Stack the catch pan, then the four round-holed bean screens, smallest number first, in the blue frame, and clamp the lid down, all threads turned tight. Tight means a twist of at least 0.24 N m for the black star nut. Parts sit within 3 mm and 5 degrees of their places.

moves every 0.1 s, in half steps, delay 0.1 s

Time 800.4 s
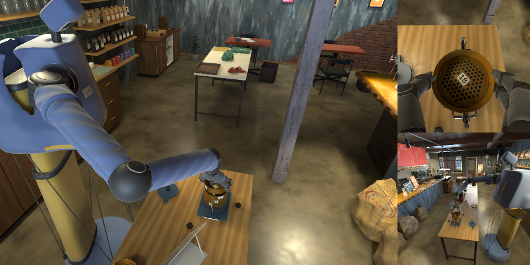C532 R532741506516586548595500468122t500426678i515571679m485570679e453626388

R498498500
hold
hold
hold
hold
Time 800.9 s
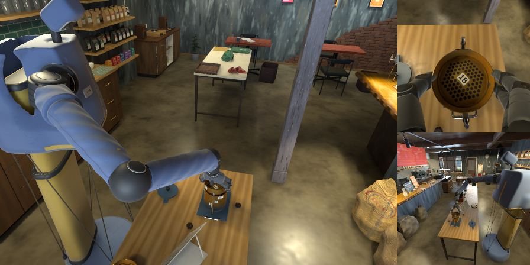C532 R532742506516586548595500468122t500426678i515571679m485570679e453626388

R501500504
R503504506
R501506506
R501504506
R499500508
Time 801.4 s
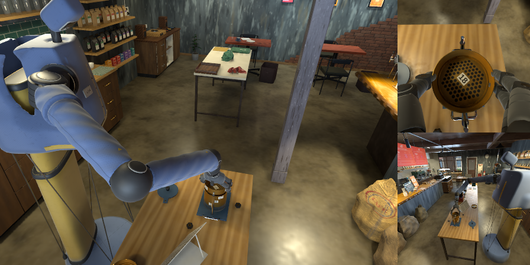C532 R533743506516586548595500468122t500426678i515571679m485570679e454628389

R499500506502500500500
R498504502506500499500
R498508498508500497500
R495508497510500496500
